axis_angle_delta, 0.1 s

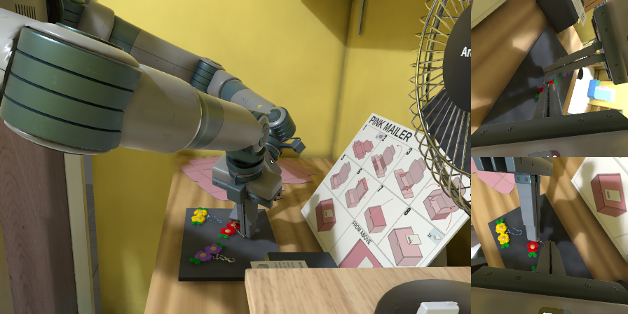R 599 51 34, 3 39 -92, 92 -36 -13, 2. L 568 91 40, -26 -67 -69, -39 -59 71, 2. Base. Camera 677 -667 416, -15 94 -30, 98 17 5

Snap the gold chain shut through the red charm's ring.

right position: -0.2 0.0 0.2; rotation: 0.18 -0.49 0.85 24.0; gripper: 0.5
left position: -0.1 -0.4 0.0; rotation: 0.45 -0.81 -0.37 2.7; gripper: 0.0
base: 0.0 0.0 0.0
